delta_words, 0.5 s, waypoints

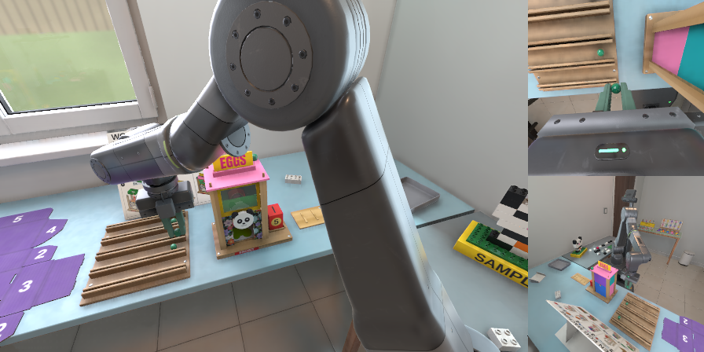R -227 418 418, 1 100 0, 96 -1 28, 17. Base. Camera 1303, -2 54 84, 100 3 0

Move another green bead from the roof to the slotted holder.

R left 32 down 92 near 10 tipaway 0 close 17 B500500500
